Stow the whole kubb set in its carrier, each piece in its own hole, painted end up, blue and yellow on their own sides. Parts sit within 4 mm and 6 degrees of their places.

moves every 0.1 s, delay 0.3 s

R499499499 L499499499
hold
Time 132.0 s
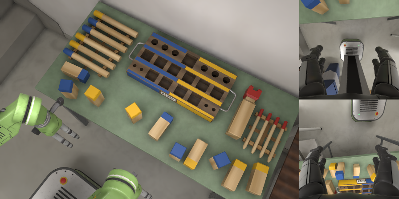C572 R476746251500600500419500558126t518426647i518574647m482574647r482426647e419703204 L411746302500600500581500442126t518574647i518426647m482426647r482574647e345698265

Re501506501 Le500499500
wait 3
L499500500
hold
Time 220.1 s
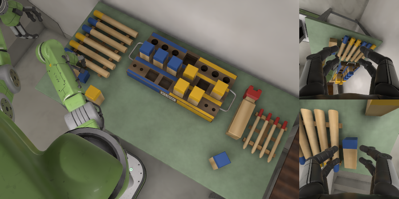C572 R414779374509598517456519412052t518465646i518534646m482535647r482466646e446704298 L377744407537593507518486597052t519534646i518466646m482466646r482534646e377703331

R500503499t500496501i500505501m500504500r500495501
R500509500
R501516500500499500500t500497500i500504500r500496500
R502521500
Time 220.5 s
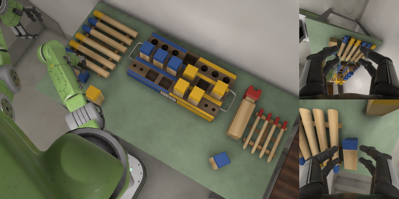C572 R414780374508598517456519412053t518465646i518534646m482535647r482466646e447704298 L377744407537593507518486597052t519534646i518466646m482466646r482534646e377703331

R501522500
R501520500
R501516499
R501512499
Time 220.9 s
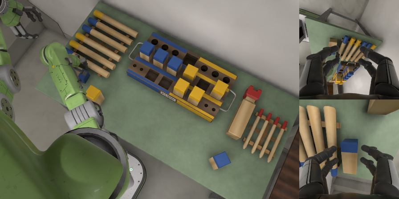C572 R414787375509598517457519412061t518462647i518539647m482538647r482462647e445704300 L377744407537593507518486597052t519534646i518466646m482466647r482534646e377703331

R500507499
R500502499
hold
hold
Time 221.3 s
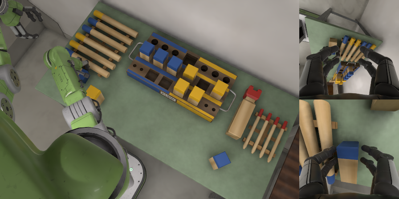C572 R414794375509598517457519412061t518462647i518539646m482538647r482461647e444703303 L377744407537593507518486597052t519534646i518466646m482466646r482534646e377703331

hold
Rt500506500i500494500m500494500r500506500
Rt500511500i500489500m500489500r500511500
Rt500512500i500488500m500488500r500512500
Rt500503499i500495499m500495499r500505499
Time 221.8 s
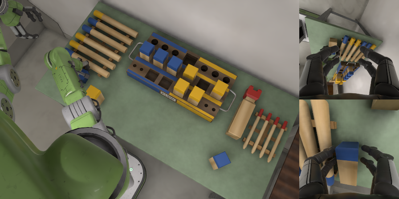C572 R414794375508598517457519412061t518462647i518539646m482538647r482461647e444703303 L377744407537593507518486597052t519534646i518466646m482466646r482534646e377703331

Rt500510497i500485496m500484495r500514496
Rt500519494i500472491m500472490r500527491
Rt500524491i500466487m500466486r500534487
Rt500523492i500467488m500467487
R501494499r500532488
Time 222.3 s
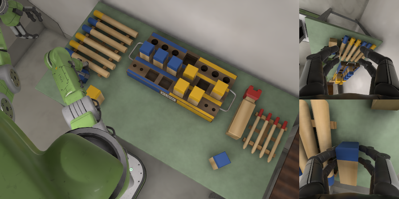C572 R414794375508598517457519412045t518470646i518531646m482530647r482469646e444703303 L377744407537593507518486597052t519534646i518466646m482466646r482534646e377703331

R500486499
R502476500501499499500
R504467500502498498500
R513464501505496493500
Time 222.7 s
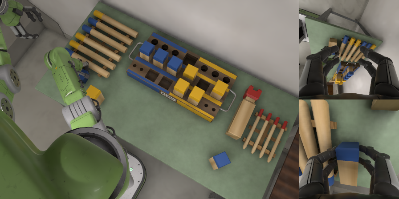C572 R414794375508598517457519412043t518471646i518530646m482530646r482471646e444703302 L377744407537593507518486597052t519534646i518466646m482466646r482534646e377703331

R526466503510492486500
R537473504513488480500
R543480504514486475500
R546484503515485473500
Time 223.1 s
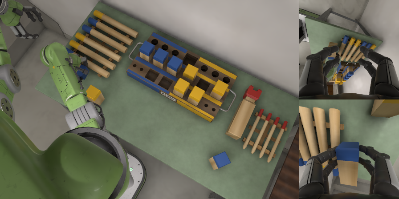C572 R417782376512597521461524411043t518471646i518530646m482530646r482471646e447705297 L377744407537593507518486597052t519534646i518466646m482466646r482534646e377703331

R546487501515485472500
R547488499515485472500
R547489497514485471500
R547489495513485471500
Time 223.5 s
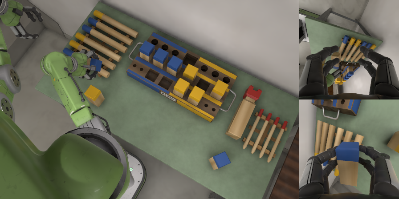C572 R434772379535583543489549414043t518471646i518530646m482530646r482471646e452710286 L377744407537593507518486597052t519534646i518466646m482466646r482534646e377703331

R547488494512485471500
R547487492511484470500
R547487491510484469500
R547487489508484469500
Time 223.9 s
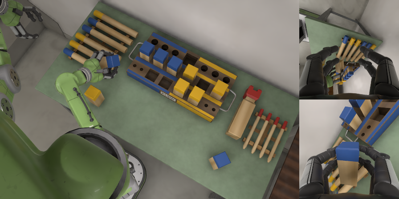C572 R457766379552551569534561429043t518471646i518530646m482530646r482471646e463717269 L377744407537593507518486597052t519534646i518466646m482466646r482534646e377703331

R547486487506485469500
R545487486504486468500
R542488486501487468500
R536496487498489472500
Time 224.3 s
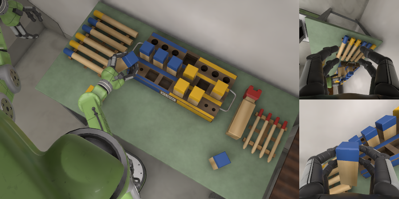C572 R476759376549520585572545448043t518471646i518530646m482530646r482471646e471719254 L377744407537593507518486597052t519534646i518466646m482466646r482534646e377703331

R529507489496492477500
R519516492497496485500
R509518496498499493500
R502513498500500498500
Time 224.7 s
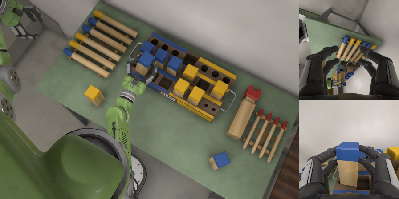C572 R492756372538502593592510462043t518471646i518530646m482530646r482471646e470720245 L377744407537593507518486597052t519534646i518466646m482466646r482534646e377703331

R500506499
hold
hold
hold
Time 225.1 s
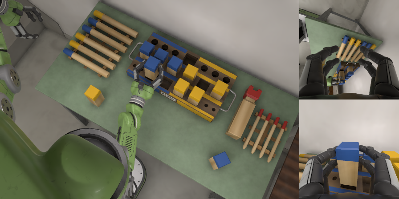C572 R496762371535500593593500465043t518471646i518530646m482530646r482471646e469721247 L377744407537593507518486597052t519534646i518466646m482466647r482534646e377703331

R499502500499501500500
R498505501
R499506501500501499500
R500506499
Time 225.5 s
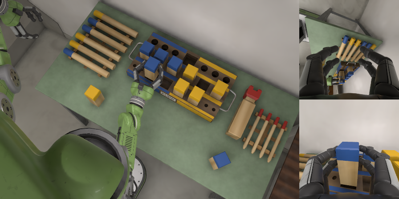C572 R496762371536500593593500464043t518471646i518530646m482530646r482471646e470721248 L377744407537593507518486597052t519534646i518466646m482466646r482534646e377703331

R500506498
R500506499
R500507499
R500510498
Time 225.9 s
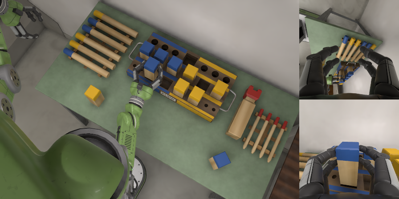C572 R495765371537500593593499463043t518471646i518530646m482530646r482471646e470721250 L377744407537593507518486597052t519534646i518466646m482466646r482534646e377703331

R500512499
R500513499
R500512499
R500511499
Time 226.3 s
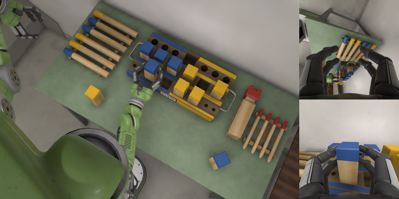C572 R495769371537500593593499463043t518471646i518530646m482530646r482471646e470721252 L377744407537593507518486597052t519534646i518466646m482466646r482534646e377703331

R500508499
R500506498
hold
hold
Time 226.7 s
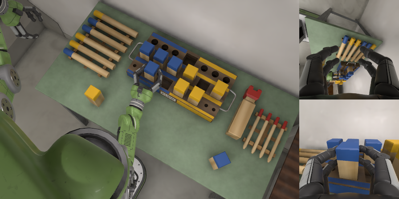C572 R495774371537500593593499463043t518471646i518530646m482530646r482471646e470722257 L377744407537593507518486597052t519534646i518466646m482466646r482534646e377703331

R501500499499500501500
hold
hold
Rt500517495i500474491m500474491r500524492
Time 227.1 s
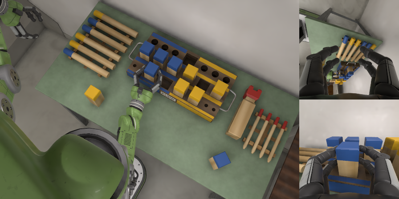C572 R495775371537500593593499463043t518471646i518530646m482530646r482471646e470722257 L377744407537593507518486597052t519534646i518466646m482466646r482534646e377703331

Rt500506499i500491498m500491498r500509498
Rt500499500i500501500m500501500r500499500
Rt500499500i500501500m500501500r500499500
Rt500498500i500501500m500501500r500499500
Rt500498500i500502500m500502500r500498500
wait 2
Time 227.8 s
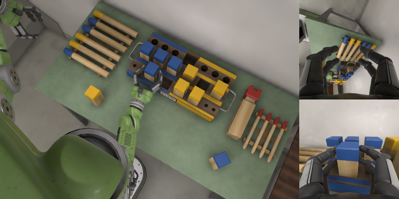C572 R495776371537501593593500463047t518469646i518532646m482532646r482469646e470722257 L377744407537593507518486597052t519534646i518466646m482466646r482534646e377703331

R499498498t500499500m500501500r500499500
R497492493i500501500m500501500
R495486486t500499500r500499500
R493479480
R491474476
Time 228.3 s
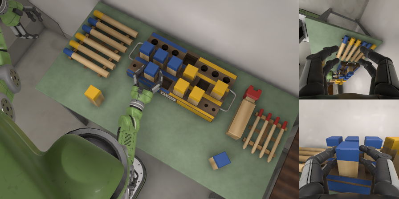C572 R495775370537501593593500463051t518467646i518534646m482534646r482467646e470722255 L377744407537593507518486597052t519534646i518466646m482466646r482534646e377703331

R489469471
R488465467500499499500
R487464467499497499500
R487468472498496499500t500499501r500500501
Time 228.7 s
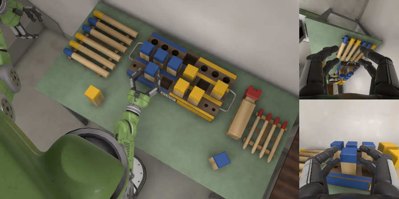C572 R492766362537502593593500463052t518466646i518534646m482534646r482466646e470720244 L377744407537593507518486597052t519534646i518466646m482466646r482534646e377703331

R486482485495492498500
R485496498493489497500
R490502502495491498500
hold
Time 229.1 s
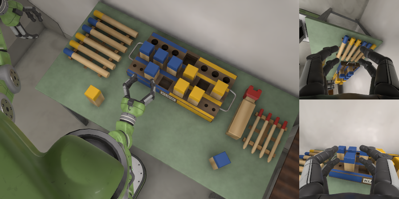C572 R486753350531506595595497470053t518465647i518534646m482534646r482466647e474713223 L377744407537593507518486597052t519534646i518466646m482466646r482534646e377703331

hold
hold
hold
R498499500500499500500
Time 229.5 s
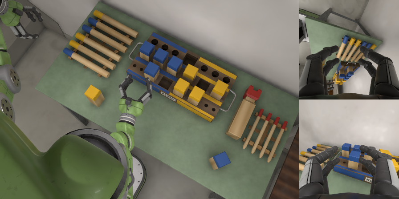C572 R483753351523510597597494477053t518465647i518534646m482534646r482466647e472712222 L377744407537593507518486597052t519534646i518466646m482466646r482534646e377703331

R493498503498496499500
R487496506496492498500
R481496507493488498500
R477496507491485497500
R476496504489484496500
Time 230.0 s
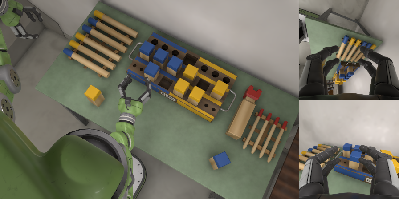C572 R481753352521511597598493480053t518465647i518534646m482534646r482466647e472712222 L377744407537593507518486597052t519534646i518466646m482466646r482534646e377703331

R478498500487485495500
R482499497486486495500
R487501495486488496500
R492501494489491496500
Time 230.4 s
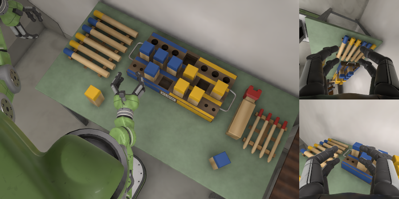C572 R471752354501525597599486503053t518465647i518534646m482534646r482466647e469710221 L377744407537593507518486597052t519534646i518466646m482466646r482534646e377703331

R495501494492494497500
R498500496495497498500
hold
R500499499500499500500
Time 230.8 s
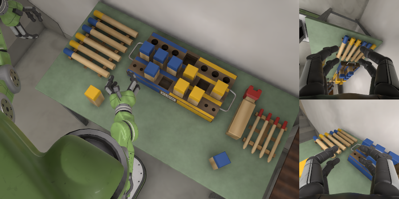C572 R466753353489540591597482519053t518465647i518534646m482534646r482466647e467708222 L377744407537593507518486597052t519534646i518466646m482466646r482534646e377703331

hold
hold
R493501501494495498500t500496500i500504501m500505501r500496500
R485502504487489496500
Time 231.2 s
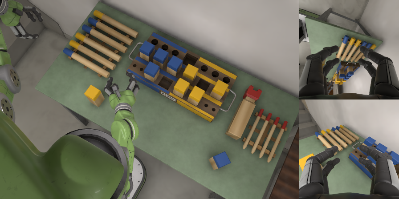C572 R466753352487544589595481523053t518465647i518534646m482534646r482466647e467707222 L377744407537593507518486597052t519534646i518466646m482466646r482534646e377703331

R477502505481485493500m500503500
R472501505475482491500i500502500
R466499502469479487500
R461495500464478483500
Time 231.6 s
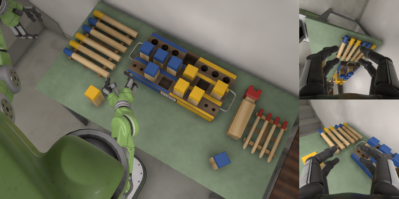C572 R463754352482552583593481532058t518463647i518537647m482537647r482463647e467707225 L377744407537593507518485597052t519534646i518466646m482466646r482534646e377703331

R457491495462478479500
R457489490462479477500
R465497488469483480500
R475509489478488484500
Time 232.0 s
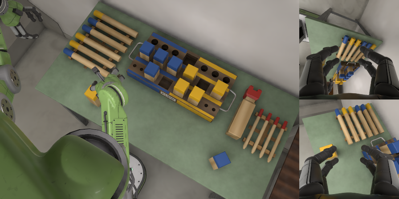C572 R448755353476584549576485563061t518461647i518539647m482538647r482462647e471707246 L377744407536593507518485597052t519534646i518466646m482466646r482534646e377703331

R486518491487493491500
R495518495
R500512497
hold
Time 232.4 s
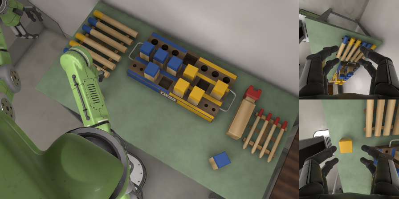C572 R435756348498600505556497583061t518461647i518539647m482538647r482462647e464700273 L377744407536593507518486597052t519534646i518466646m482466646r482534646e377703331

hold
R500500500
R500501500
R500507499
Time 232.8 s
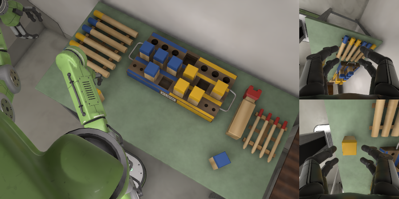C572 R434761346500600500554500584061t518461647i518539647m482538647r482462647e463701275 L377744407536593507518486597052t519534646i518466646m482466647r482534646e377703331

R501513498
R501518498
R501520499
R501517499
